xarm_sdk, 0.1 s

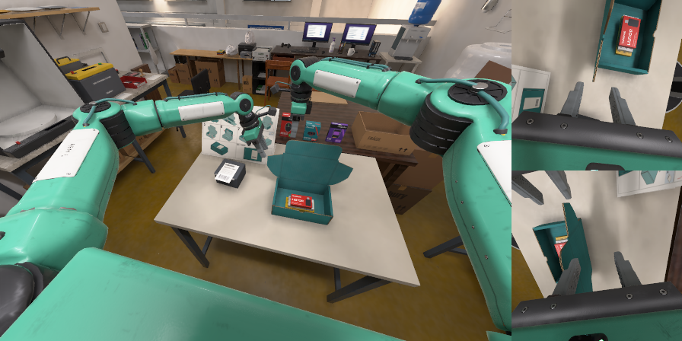R 731 13 299, -2 0 -100, 100 4 -2, 53. L 667 116 225, 1 -42 -91, -100 -4 1, 40. Base. Camera 136 22 679, 67 16 -73, 24 -97 0
right.set_servo_cartesian([731.3, 12.8, 298.9, -178.8, -0.3, 92.5])
right.set_gripper_position(409)
left.set_servo_cartesian([666.8, 116.0, 225.3, 179.4, -24.7, -87.5])
left.set_gripper_position(311)
base.move(0.0, 0.0, 0.0)

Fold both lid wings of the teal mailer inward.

right.set_servo_cartesian([733.4, 11.2, 277.9, -179.7, -0.4, 92.4])
right.set_gripper_position(432)
left.set_servo_cartesian([666.5, 115.4, 225.7, 179.4, -24.7, -87.5])
